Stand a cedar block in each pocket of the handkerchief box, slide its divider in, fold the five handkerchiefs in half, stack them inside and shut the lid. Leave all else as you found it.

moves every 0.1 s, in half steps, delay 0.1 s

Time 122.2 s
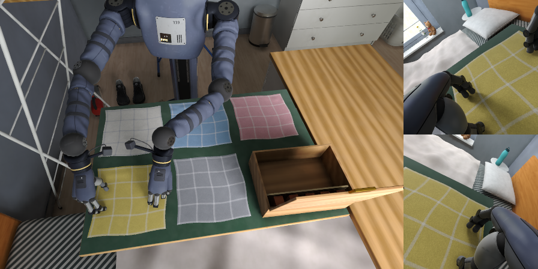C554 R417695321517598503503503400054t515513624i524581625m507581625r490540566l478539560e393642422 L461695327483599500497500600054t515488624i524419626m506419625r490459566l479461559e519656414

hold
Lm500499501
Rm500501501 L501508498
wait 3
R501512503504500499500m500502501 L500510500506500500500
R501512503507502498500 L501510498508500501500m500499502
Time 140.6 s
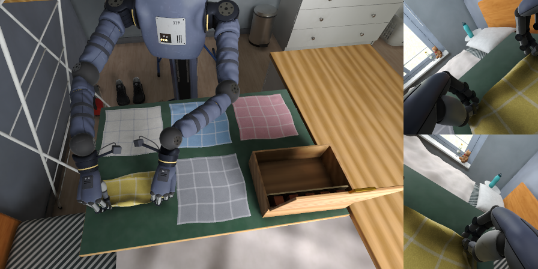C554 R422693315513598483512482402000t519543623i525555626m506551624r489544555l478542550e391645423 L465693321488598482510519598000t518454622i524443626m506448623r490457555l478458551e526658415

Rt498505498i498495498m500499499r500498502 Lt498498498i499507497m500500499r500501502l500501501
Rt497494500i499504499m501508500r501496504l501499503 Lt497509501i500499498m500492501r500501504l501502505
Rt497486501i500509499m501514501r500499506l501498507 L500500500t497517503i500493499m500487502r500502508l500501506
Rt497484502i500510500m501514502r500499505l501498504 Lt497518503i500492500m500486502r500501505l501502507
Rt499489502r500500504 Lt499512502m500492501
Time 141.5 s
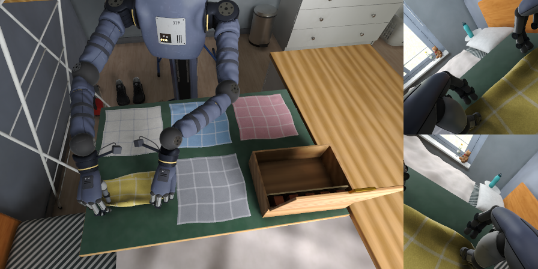C554 R422693315513598483512482402023t515528624i524566625m507565626r490541564l478540558e391645423 L465693321488598482510519598023t515472624i524435626m506435625r490459564l479461559e526658415

Rr500500502l501500501
hold
Rl500499501 Lr500501501
R500498500t500496500i500504500m500504500 L500498500t500504500i500496500m500496500
R500490500t500491500i500509500m500509500 L500490500t500509500i500491500m500491500
R500480500i500508500 L500480500
R500472500 L500472500
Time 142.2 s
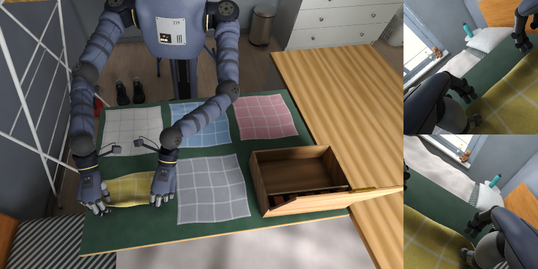C554 R422693315513598483512482402030t515525624i524569625m507569626r490541566l478539559e390645423 L465693321488598482510519598030t515475624i524431626m506431625r490460566l479461560e526658415

R500468500 L500468500502500501500
R501462504502500501500t500492500i500507500m500508500 L502462505503498499500t500507500i500493500m500492500
R500458511504500499500t500493500 L502458511503498499500t500507500m500493500
R500454519506500500500 L503454520504496499500e515480493
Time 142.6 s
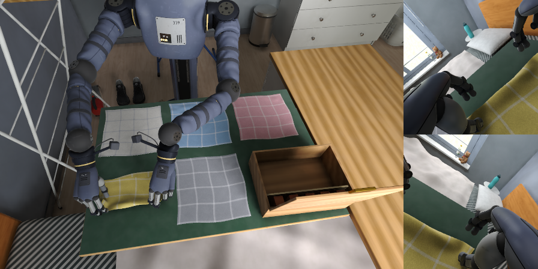C554 R422686315513598484512482402042t515518624i524576625m507576626r490541566l478539560e389642423 L465686322488598483509518598042t515482624i524425626m506424625r490460566l479461560e526655414

R500450525506500500500 L505452527506494500500
R501452528508500501500 L506452530509494499500
R499454527508500501500 L506454530509494499500
R500462525506498500500 L506460525508494501500
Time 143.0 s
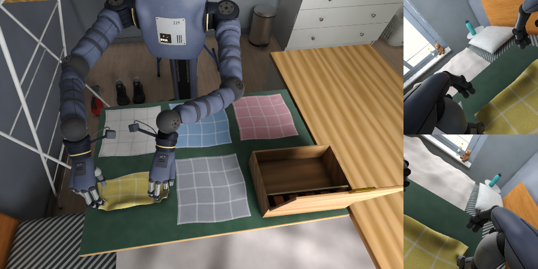C554 R422676320512599488511487402054t515513624i524581625m507582626r490541566l478539560e383637424 L467676327489599487506514599053t515487624i524419626m506419625r490460566l479461560e529652413

R502470520504498501500 L504470518506496500500
R500482511504500501500 L502484511
R501494504 L501494504
hold
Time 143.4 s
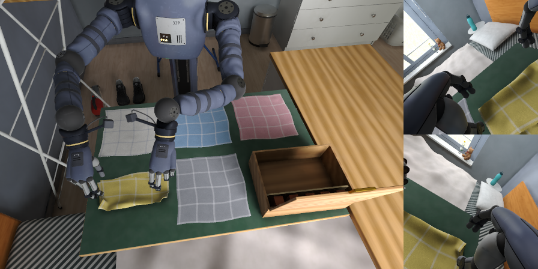C554 R422670324511599492512490401054t515513624i524581625m507582626r490541566l478539560e380634424 L467670331489599490503510599053t515487624i524419626m506419625r490460566l479461560e530649412

hold
R520500503501498498500t500502500m500499499 L518502502t500497500i500502500m500503500
R542502506501496498500t500507500i500497500m500497499r500500499 L540502506501500498500t501493500m500502500r500500499
R560504511502494501500t500502500m500497500r500499500 L561504507t500498500m500502500r499500500
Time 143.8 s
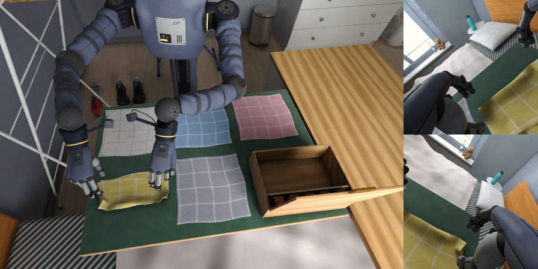C554 R423670324512599492512491401053t515513624i524581625m507581626r490541566l478539560e381634424 L468670331490599491503510599053t515487624i524420626m506419625r490460566l479461560e531650412

R568504511504494501500t500506500m500497500r500500499 L569504509503500499500
R576502512503494499500t500498500m500499500r500500501 L577504510505500498500
R580504513503494499500 L581504512
R585504513504492501500t500497500e547506487 L585504511503500497500e567502521
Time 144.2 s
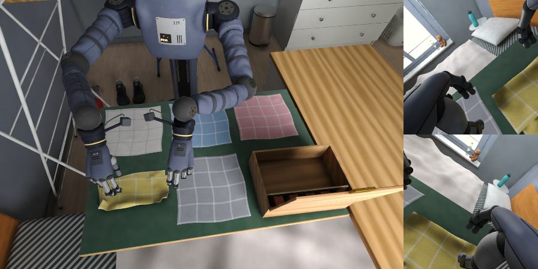C554 R437671327513599495517493402045t515518624i524578625m507578625r490540566l478539559e386634422 L483671333491599492503508600049t515485624i524421626m506421625r490460566l479461560e542652415

R588504514504492501500 L589506512503500497500
R590506515503492499500 L590504510503500497500
R586508515503492499500 L585508511503500497500
R580508513503492499500 L579508511503500497500
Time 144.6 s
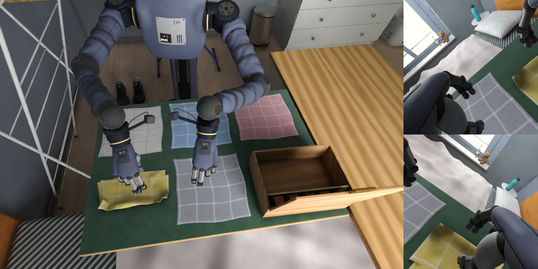C554 R456672330513599498522495403048t515515624i524578625m507578625r490540566l478539559e397635419 L501672336493600494503506600049t515485624i524421626m506421625r490460566l479461560e556653420

R574508511503492499500 L573508511503500499500
R566508511502494501500 L563510507503500499500
R555510511502494501500 L553510506503500497500
R545516510502494501500 L544516507503500497500
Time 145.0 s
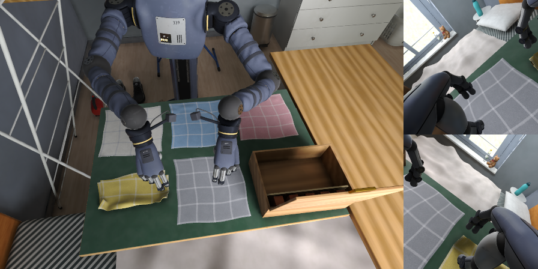C554 R472674333513599501528497404048t515515624i524578625m507578625r490540566l478539559e408634418 L517674338494600496503504600049t515485624i524421626m506421625r490460566l479461560e566654426

R540526508503494499500 L538524507503500497500
R538534507500494500500e528502499 L535532504
R535538508500494500500e523500500 L529540502503498499500
R525538507500496500500e517498500 L522540504
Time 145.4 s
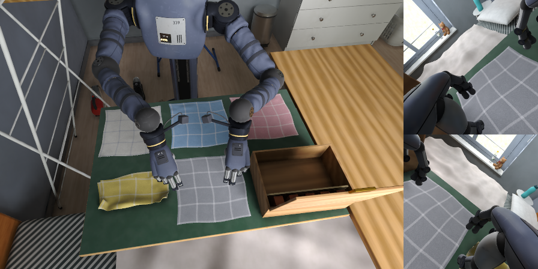C554 R481679335513599502532498405048t515515624i524578625m507578625r490540566l478539559e415635418 L526678340496600498503502600049t515485624i524421626m506421625r490460566l479461560e571655429

R516536503e515498499 L514536503501500498500
R506532502500498500500e508504501 L508532503
R502528501e506508502 L502530501
R500528500e503510503 L499528502
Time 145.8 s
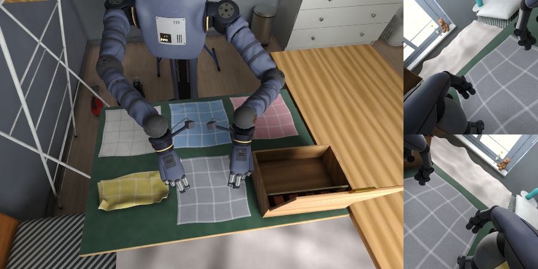C554 R485686336512599503534499406048t515515624i524578625m507578625r490540566l478539559e418635418 L529686340497600499502501600049t515485624i524421626m506421625r490460566l479461560e572657432

R500528500 L497528501
R499526502 L500526500
R499522502 L500522500
R500518500 L500516500
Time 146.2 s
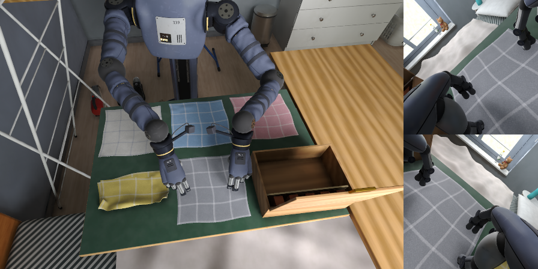C554 R485692336512599503534499406048t515515624i524578625m507578625r490540566l478539559e419638419 L529692340497600499502501600049t515485624i524421626m506421625r490460566l479461560e572660433

R500514500 L499514502
L500508500
hold
hold
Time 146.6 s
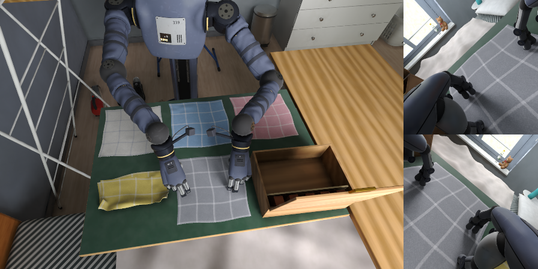C554 R485695336512599503534498406048t515515624i524578625m507578625r490540566l478539559e420639419 L529695340497600499502501600049t515485624i524421626m506421625r490460566l479461560e572661434

hold
R500502500 L500502500
R500504500 L500504500
R500506500m499500501 L500506500t500499500
hold
R500508500 L500508500
hold
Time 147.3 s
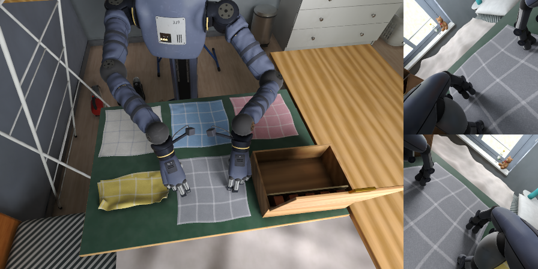C554 R485695336513599503535498406048t515515624i524578625m506578625r490540566l478539559e420639419 L529695340497600499502501600049t515485624i524421626m506421625r490460566l479461560e572661434

hold
L498510499
R500510500t501504500i500498500m500498500r500500499 Lt501496500i499502500m500502500
Rt501511499i499495499m500495499r500500497l501501498 Lt501487498i499507499m500506499r500499498l500500498
Rt502522496i499489498m500490497 Lt502476495i499512498m500511497r501500497l501500497
R500510500500502500500t503533491i498484497m500483495r500500497l501500497 L501510498t504463489i499517496m500517495
Rt503534488i499484496m500483495r500500497l500500498 L501508496497500501500t504466488i499516496m500516495r500500497l501499497
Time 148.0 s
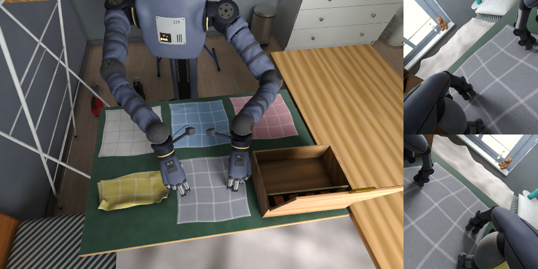C554 R485695336512599503535498406038t515521624i523573625m506575624r490540564l479540558e420639419 L529695341497600499502501600036t514478623i523428625m506427624r490460564l478461558e572661434

R499506497t502520493i499489498m500488498r500500497l500500498 Lt499514504i501497502m500496503r500500502l500500502
R500504500498500499500t500503501i500495500m500494501r500500497l501500498 L501506503t498524509i501493503m500492505r500500502l500500502
R499504502t499494504i500498501m500499502r500500497l501501498 L501506504498500499500i501490503r500499503
Rt498493504i500499501r500500499l500500499 Lt499509503i501493503m500498502r500500502l500500502
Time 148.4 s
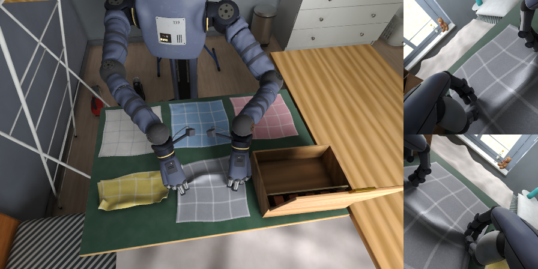C554 R485696336513599501534497406000t518547617i522560623m506561622r490540561l479540555e419640419 L529696340496600498502503600017t516466622i523436624m506434624r490460564l479461558e572661434

R500510500t498488505i501503501m500503502r500500502l500500501 L500512500t499508502i501498501l500500501
R500510500500500500500t498485505i501505502m500505503r500500504l501498503 Lt500501501i500502500
Rt498485504l500499505 Lt500494499i499505498m500504499r500500498l500500499
R500510500t497489503i501503501m500504503r500500502 L499514502500500500500t501486496i499509497m500508497r500500497l500500497
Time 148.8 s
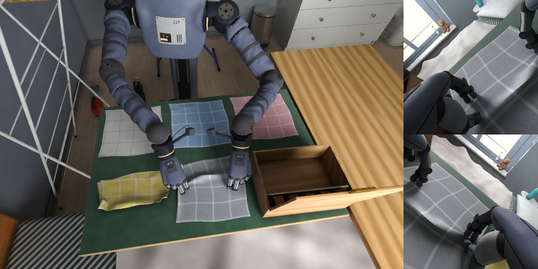C554 R485696336513599500534496406007t517539621i523562624m506560622r490540562l479539556e419640419 L529695340497600496502504600023t516468623i524430626m506432625r490460566l479461560e572661434

R500510500500500500500t497489503i501502501m500504504r500500502 Lt502477491i498513496m500513495l501500497
Rt498497502i500499500m500503502r500500502 Lt504470487i498514496m499513494r500500497
Rt500509498i499493498m500498500r500501500l500501499 L503508497i499512497m499510496r500500497l501499498
R499512502500500500500t501521492i498486496m500493497r500500497l501500497 Lt502488494i499511496m499507497l501500498
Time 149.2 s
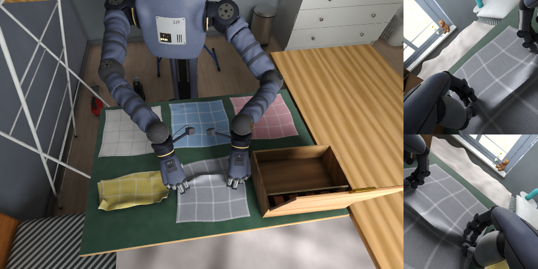C554 R485695336514599500534495406012t517535623i524564626m506560624r490540565l479539559e418640419 L529696340496600496502504600000t517449616i522440623m506443621r490460563l479461557e573662435

R501502498t503530486i498483494m500487494l501501497 L501502498500500500500t498519509i501497502m501494505r500500504l500500503
Rr500500497 Lt497515509i500494502m501496506
Rt502523488i498487495m499488495r500500497l501501498 Lt498513508m501497505
Ri497486494l500500498 Lt499502503m500501502
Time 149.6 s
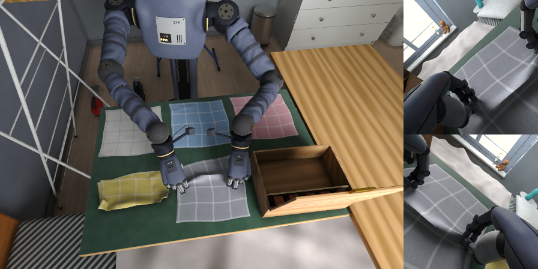C554 R485696336513599500534495406000t517544621i524558624m507557623r490540562l479540556e418640419 L529696340496600495503505600000t516456622i523440624m506443623r491460565l479461558e573662435

Rt502524488i497485494m499488495r500500497l500500498 Lt499499501m500504500l500500501
Rt502525487i497484494m499487494l500500498 Li501502500m500502500
Rr500501497l500501498 Lt499517500i501500500m500488500
Rm499486494l500501498 L502504501502500501500t499532499i500491500m500478500
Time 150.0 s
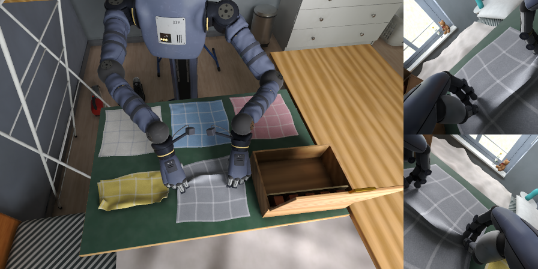C554 R485695336514599499534495406000t517544621i524558625m507557623r491540559l479540554e418640419 L529695340496600495503505600001t516456624i523434625m506446625r491460566l479461560e573662435

Rt502526487i497483493l500501498 L503502499t500536498i500487500
Rr499501499 L504500501501500503500t500533497m500485500
Rt502527486i497482493l500501499 L504496501t500521497i500494500m500494500
Rm497486493r499502499 L504494499501500503500t500512498
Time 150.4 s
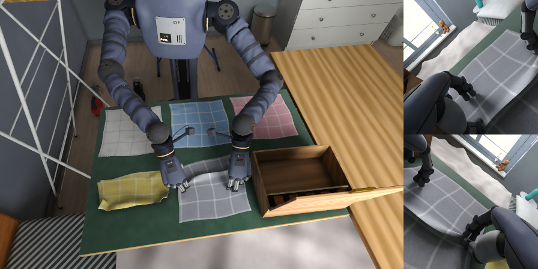C554 R485695336514599500534495406000t518544622i524559625m508556624r490541557l478541552e418640419 L529695340495600496503504600048t516487622i524424625m506424625r491460566l479461560e573662435

Rt501527485i495481492 L503492499501500504500t500496502
Rt501528485m497485492 L503494499501500504500t499489503
L504494499501500503500t499488503
Rm496485493 L504496499501500503500t499493501
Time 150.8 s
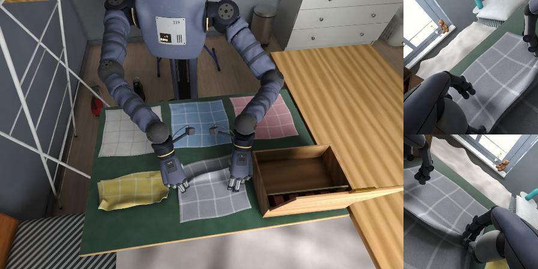C554 R485695336514599499534495406000t518544622i523558625m509556624r490543556l478542551e418640419 L530694340493600497503504600055t516491623i524422625m506422625r491460566l479461560e573661435

L503498499501500504500
L503500499
L504502499501500503500
L504502499503500503500
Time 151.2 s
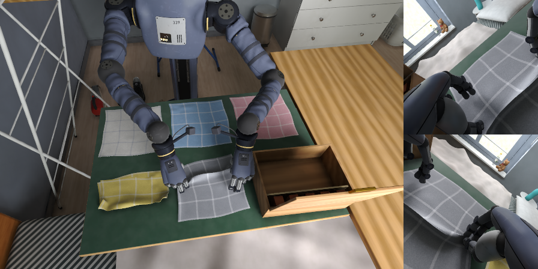C554 R486695336514599500534495406000t518545622i522559625m504552623r490543556l478542551e418640419 L531693340490600497502503600048t515485624i524422625m506422625r491460566l479461560e574661435

Ri498480492 L504502499502500505500
L504502499
L502506501
L500510500
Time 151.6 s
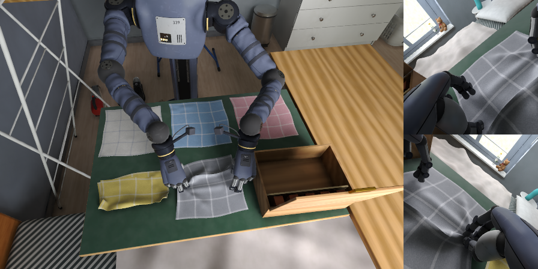C554 R486695336514599500534495406000t517549620i525558626m504545619r490543556l478542551e418640419 L531694340488599498502502600048t515485624i524422625m506422625r491460566l479461560e574661436

Rt503515491 L500512500
Rt503512493 L500512500
L499512502
hold
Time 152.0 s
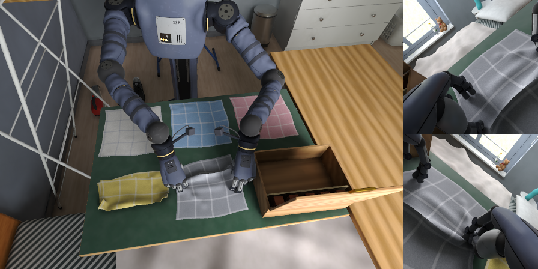C554 R485696336514599500534495406000t515559616i524551623m505543618r490543556l478542551e418640419 L532695340488599498502502600048t515485624i524422625m506422625r491460566l479461560e574661436

Lt500500501
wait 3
L500512500t501501500
hold
hold
L500510500
hold
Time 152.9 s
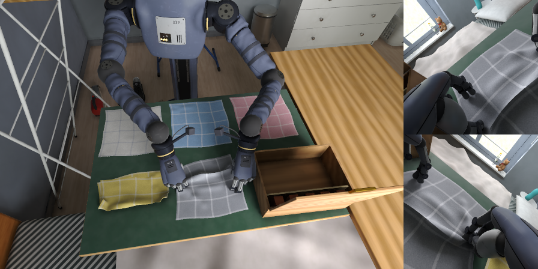C554 R485696336514599500534495406000t515559616i524551623m505543618r490543556l478542551e418640419 L532695340488599499502502600048t515485624i524422625m506422625r491460566l479461560e574661436

hold
R501494498502500501500 L499500502
R501486498 L499490502
R500482500 L499482502
R499482502t503511494i496488495m501498500 L499476502t500504500i500496500m500496500
R499484502t502498500i498497498m501506503r500499502l500499501 L499480504498500499500
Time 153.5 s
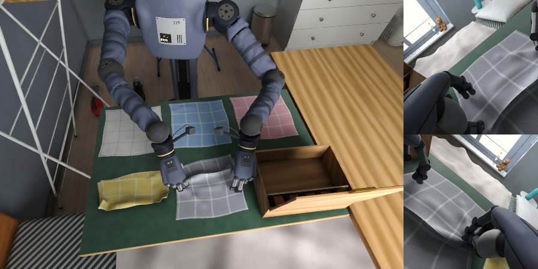C554 R486693336513599500534496406000t515559616i524551623m505543618r490543556l478542551e418638419 L532693340488599499502502600049t516485624i524422625m506421625r491460566l479461560e574661436

R500488500t500472508i501515502m501525507r500499503l501498503 L499488502
R500492500502500501500t500459509i502526502m502539508r500498508l501498507 L499492502
R500494500t499453509i500528502m501537509r500499505l501499504 L499492502499500502500
R500494500t498457508m501531508 L499494504
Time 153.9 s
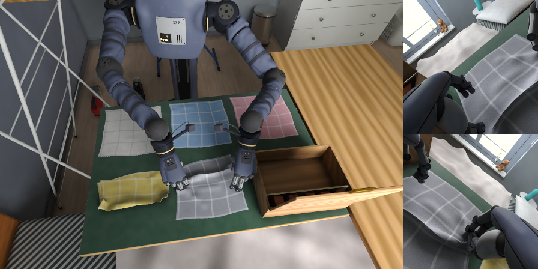C554 R485691336513599501534496406000t517555617i525559624m505550617r490541559l479540554e417637418 L531690341488599498502502600056t515488624i524418625m506418625r491460566l479461560e575660436

R500492500i499509499m500509500r500500502l500500502 L499496504
R500494500i500504500 L499494504
R500494500i500502500m500502500r500500502 L499494504
R500494500r500500502l500500501 L498496506
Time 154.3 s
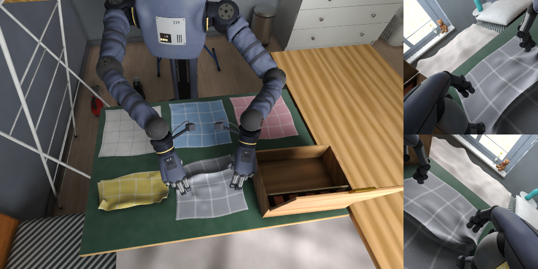C554 R486689336513599501534497406054t515512625i524581625m506581625r490541564l478539558e418636418 L531689341487599498502503600056t515489624i524418625m506418625r491460566l479461560e575660436

R502494501 L498496506
R502496501501500498500l501500501 L499496504
Rr500499501 L497496503499500502500
R500498500
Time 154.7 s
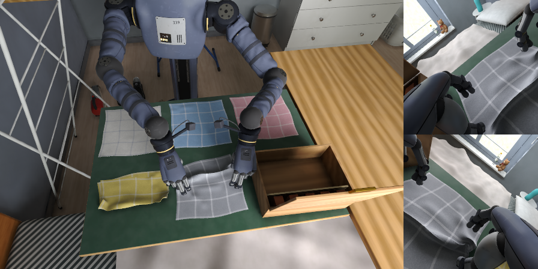C554 R486688336513599501534497406056t515511624i524582625m506582625r490541566l478539559e418636418 L531688342487599498502503600056t515489624i524418625m506418625r491460566l479461560e576660436

R500496500 L499498504
L499498504
R500496500502500501500 L499498504
L497498501
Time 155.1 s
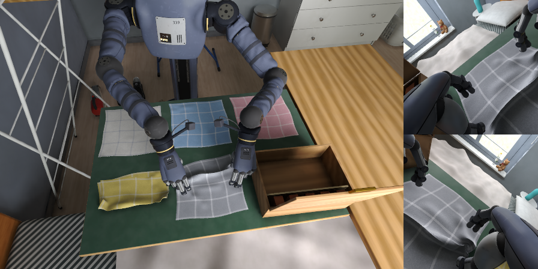C554 R486688336514599501534497406056t515511624i524582625m506582625r490540566l479539559e418636418 L530688343486599497502503600056t515489624i524418625m506418625r491460566l479461560e576660437

L499498502
hold
hold
hold
R499498502492500497500 L499500510493500502500
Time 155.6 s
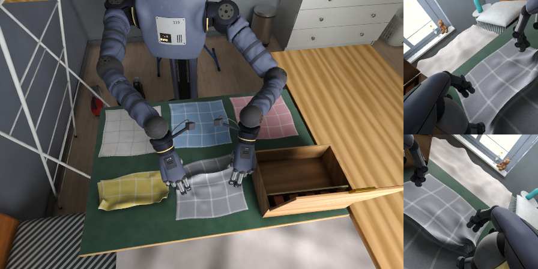C554 R486687336514599502534498406056t515511624i524582625m506582625r490540566l479539559e418635418 L530687343486599497502503600056t515489624i524418625m506418625r491460566l479461560e576660437

R500500506487500495500 L495498521487500502500
R499502510481500493500 L493498532480500502500
R500502511479500493500 L492498535478500501500
R499502508481500493500 L492500533478498501500
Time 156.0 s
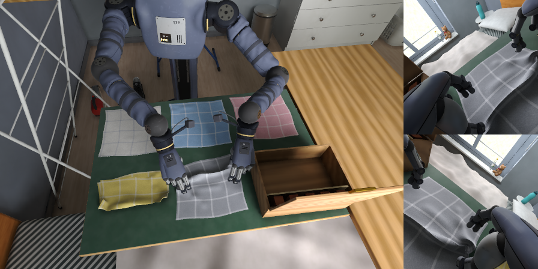C554 R486687336516598494533488406056t515511624i524582625m506582625r490540566l479539559e412636418 L529687346486598489502512599056t515489624i524418625m506418625r491460566l479461560e580661442

R500504506483500494500 L495498526481500500500
R498508506487500493500 L496504518487500500500
R499512504491500495500 L498512512491500501500
R499516502492500497500 L497520509491500501500
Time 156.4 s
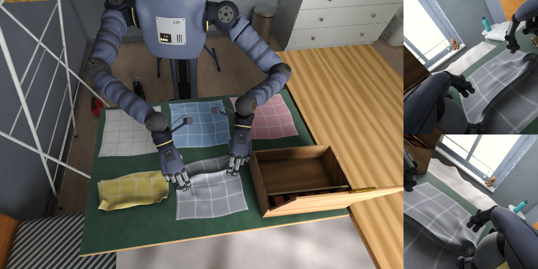C554 R486688338521596482532475409056t515511624i524582625m506582625r490540566l479539559e405639419 L528687352486596475502525597056t515489624i524418625m506418625r491460566l479461560e585663450

R501518504494500498500 L499522508494500500500
R499518504494500498500 L500522506496500501500
R497514501 L500516506496500501500
L499510504
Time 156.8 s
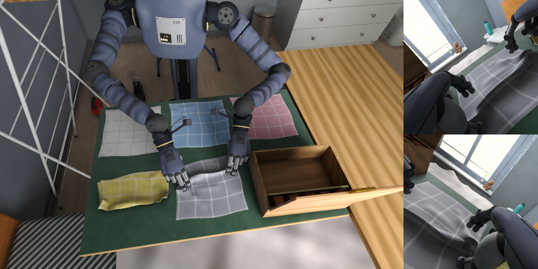C554 R486692338523595477532470410056t515511624i524582625m506582625r490540566l479539559e404642420 L528692353485595471502530595056t515489624i524418625m506418625r491460566l479461560e585666453

hold
Lt500501500
hold
Rt500499500
R501502504 L499502502
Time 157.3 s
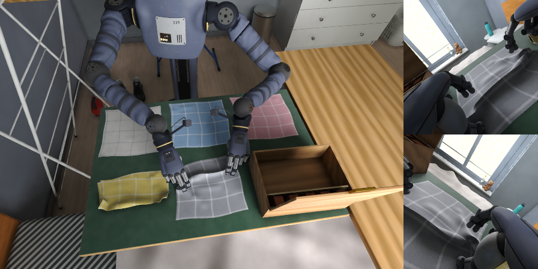C554 R486693338523594477532470410055t515512624i524582625m506582625r490540566l479539559e403643420 L528692354486594470502531595055t515488624i524418625m506418625r491460566l479461560e586666454

R501502509 L501502504t500502500
R499500515 L500502506
R498500516 L499502508
R498500518t500497500 L499502508t500504500
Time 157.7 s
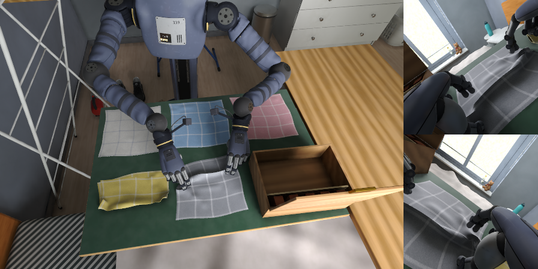C554 R486693340523594477532470410055t515513624i524582625m506582625r490540566l479539559e402643420 L528693355486594470502531595054t515486624i524418625m506418625r491460566l479461560e586666455

R497500520 L500502511
R498500523 L500502511t500505500
R498500523t500497500 L500502513t500506500
R498500523 L498502512
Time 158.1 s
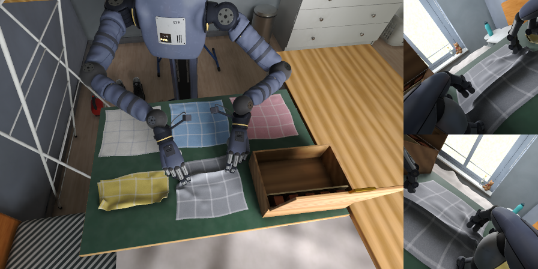C554 R485693345523594477532470410055t515512624i524582625m506582625r490540566l479539559e399644421 L528693357486594470502531595054t515486624i524418625m506418625r491460566l479461560e587666456

R498500523 L499502510t500506501
R499500521 L499502510t500507501
R499502521 L500502511
R498502518t501498500 L500502511
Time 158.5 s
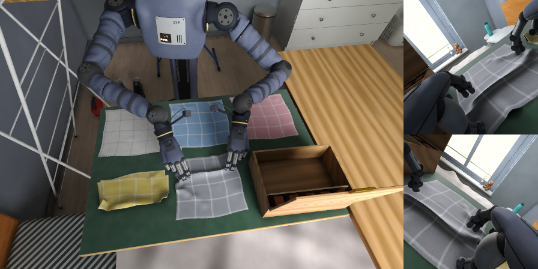C554 R485692349523594476532470410056t515511624i524582625m506582625r490540566l479539559e396645422 L527692359486594469502531595054t515487625i524418625m506418625r491460566l479461560e588666457

R500500517 L499504510t499508500
R500500513 L499504508
R499500510 L500504506t500508499
R498502506
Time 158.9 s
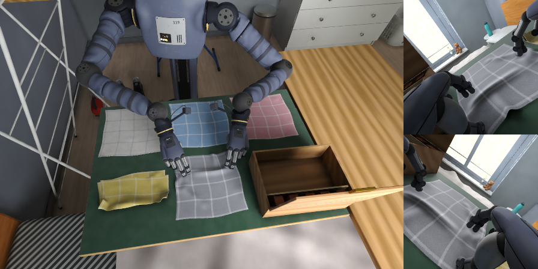C554 R485693352523594477532470410056t515511624i524582625m506582625r490540566l479539559e394645422 L527692360485594470502531595055t515487625i524418625m506418625r491460566l479461560e588666458

hold
Lt500508500
Rt500497500
R500500500 L500502500
R501492498502500501500t499497500 L501494498502500501500e503490492
R501484496504502501500 L499486496504500499500
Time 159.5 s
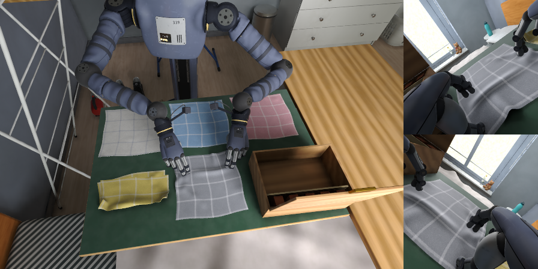C554 R485693353523594477532470410056t516512624i524582625m506582625r490540566l479539559e393645422 L527692360486594470502531595057t515489624i524418625m506418625r491460566l479461560e589665459

R503480492506502502500t500499500 L501482492506500500500t500503500
R502482488508502503500t500502500 L500482489508500501500t500496500
R502488482509504503500 L500490483511500500500t500494500
R504498478512504502500 L500496475513498500500
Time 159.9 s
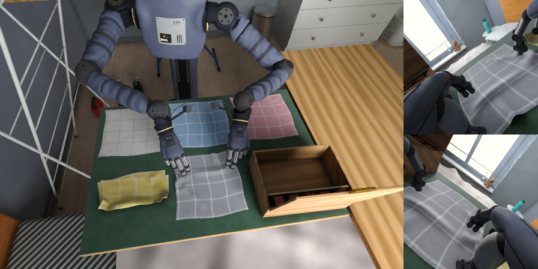C554 R485689351521596480531474409058t515509624i524582625m506582625r490540566l479539559e395642421 L528690359485595474502526596062t515494624i524418625m506418625r491460566l479461560e588663455

R503502467515504501500 L503500467515496501500t500497500
R505502462516506502500 L505502462516494502500
R506502460516506502500 L506502460516494502500
R505502462516506502500 L506502460516494502500
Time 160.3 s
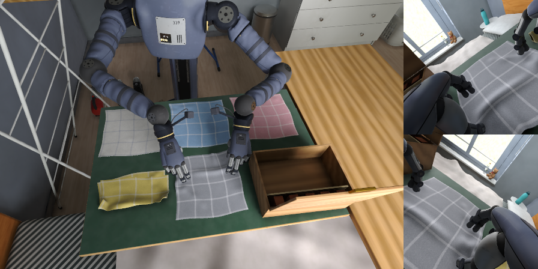C554 R486689345520598490528485405056t515511624i524582625m506582625r490540566l479539559e403639419 L528689353485598484499516599057t515489624i524418625m506418625r491460566l479461560e584663448

R503504467512504502500 L504504465513494500500
R502506475510502501500 L502506475508496501500
R502508484 L501508485506498500500
R501512490502500501500 L501510492
